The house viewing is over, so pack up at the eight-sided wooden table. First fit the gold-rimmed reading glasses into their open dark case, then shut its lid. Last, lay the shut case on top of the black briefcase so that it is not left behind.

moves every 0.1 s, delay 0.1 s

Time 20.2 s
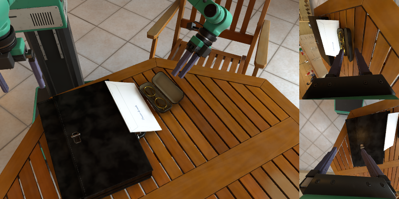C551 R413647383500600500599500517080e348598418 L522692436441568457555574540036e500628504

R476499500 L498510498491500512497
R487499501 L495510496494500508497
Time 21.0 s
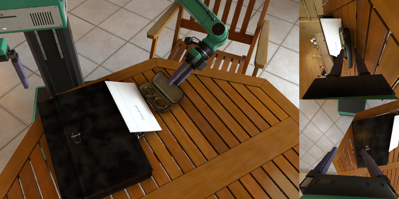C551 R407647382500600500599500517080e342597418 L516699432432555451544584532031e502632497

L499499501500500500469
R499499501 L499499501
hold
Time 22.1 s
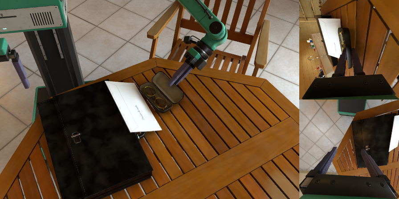C551 R407647382500600500599500517080e342597418 L516699432437563454551578537016e501629502

L497492499511500485500e496494516
L497492498510500484500
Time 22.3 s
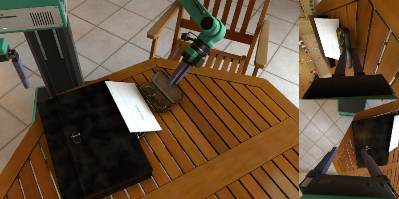C551 R407647383500600500599500517080e342597418 L516697431444573460559568543016e500627506

L497492498510500484500
L496493498511500485500
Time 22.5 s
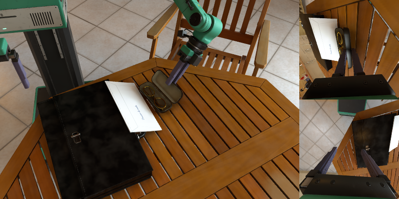C551 R407647382500600500599500517080e342597418 L516696431454582466567557548016e499626508

L495494498511500485500
L495495498510500485500
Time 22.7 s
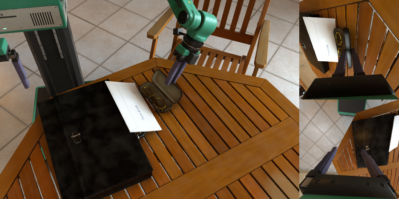C551 R407647382500600500599500517080e342597418 L515695430464589474573545552016e499625509

L495495498511500485500
L494495497511500484500
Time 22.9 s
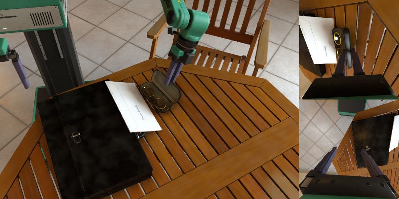C551 R407647382500600500599500517080e342597418 L514694430474595481577532555016e499624508

L494496497511500484500
L494496497511500485500
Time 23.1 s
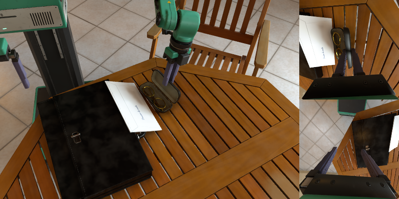C551 R407647382500600500599500517080e342597418 L513693429486598489580518558016e500625506

L494497498511500485500
L494498498511500485500
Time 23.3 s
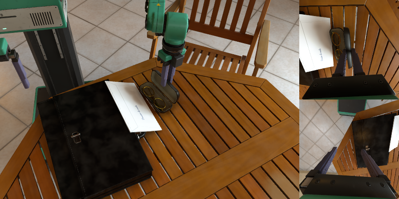C551 R407647382500600500599500517080e342597418 L512692428497600498581504559016e501626502

L494498497511500484500
L493498497511501484500
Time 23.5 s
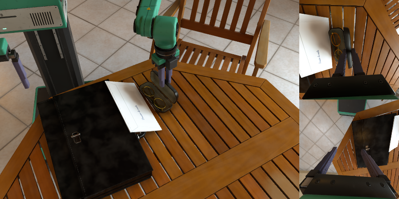C551 R407647382500600500599500517080e342597418 L511692428509599506580489558016e502628497

L493499497511501485500
L494499497511500485500
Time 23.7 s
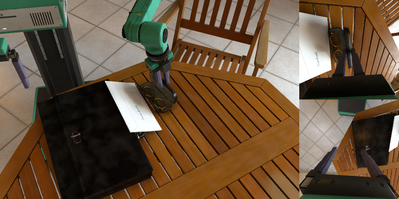C551 R407647382500600500599500517080e342597418 L510692427521597514579475556016e502631492

L495500498509500488500
L496500499506500492510
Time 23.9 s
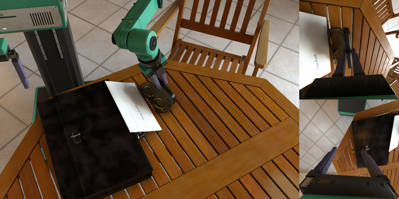C551 R407647382500600500599500517080e342597418 L509692426531593522575462554016e502635486

L498500500503500496506
L499500501
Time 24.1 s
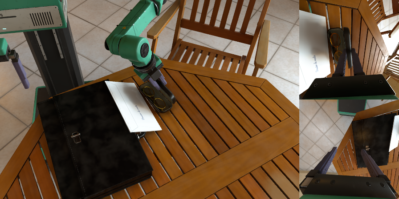C551 R407647382500600500599500517080e342597418 L508692426535590525573457552026e502636484

hold
L498499501500500500507
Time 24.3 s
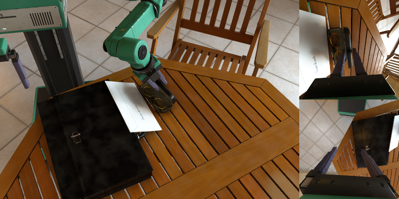C551 R407647382500600500599500517080e342597418 L509692426536590525573456552022e502636484

L494499498499500501500
L490498494498500503514
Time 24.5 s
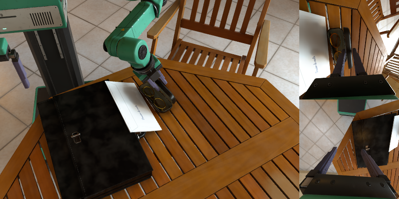C551 R407647382500600500599500517080e342597418 L508692426536590525573456552025e502636483

L488498492498500504500
L488498493497500504500
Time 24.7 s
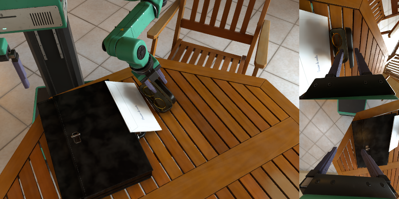C551 R407647382500600500599500517080e342597418 L506692424533591524574459553036e502637482

L490499494496500505500
L491501495494500508500
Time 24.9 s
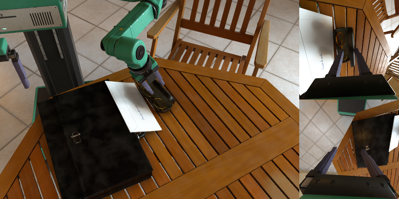C551 R407647382500600500599500517080e342597418 L504692422531593522575462554036e502636482

L491503495492500511500
L489504494491500513500
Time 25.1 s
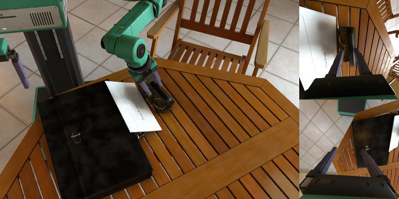C551 R407647382500600500599500517080e342597418 L502693421524595517578470556036e502635485

L490505495490500514500
L491506495490500514500
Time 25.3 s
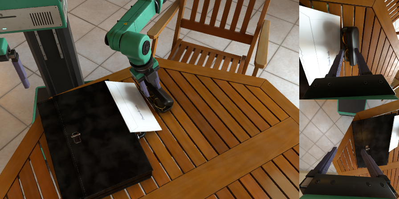C551 R407647382500600500599500517080e342597418 L500694420515598511580482557036e503633488

L493505497492500511500
L497503498494500508518
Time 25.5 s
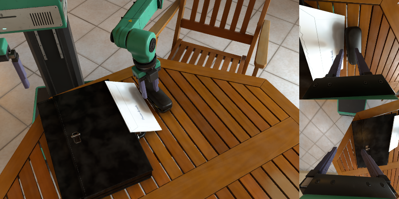C551 R407647382500600500599500517080e342597418 L498695419505600504581493558036e502631491

L506498499
L516494500499500501534
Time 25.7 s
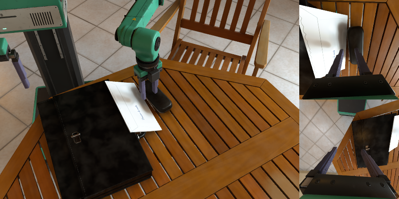C551 R407647382500600500599500517080e342597418 L498696418500600500581499558036e502631493

L519493501
L518493501
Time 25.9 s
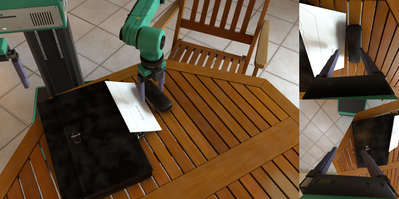C551 R407647382500600500599500517080e342597418 L502695418500600500581500558070e502630493

L511495501
hold
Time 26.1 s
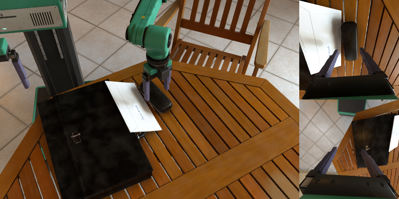C551 R407647382500600500599500517080e342597418 L506693418500600500581500558070e502630493

hold
hold
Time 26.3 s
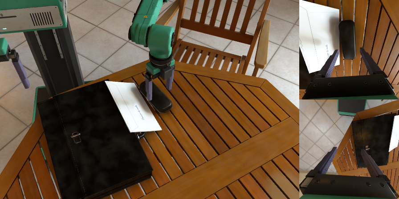C551 R407647382500600500599500517080e342597418 L506693418500600500581500558070e502630493

hold
hold
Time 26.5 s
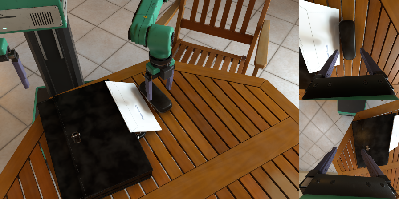C551 R407647382500600500599500517080e342597418 L506693418500600500581500558070e502630493

R498499502
hold
hold
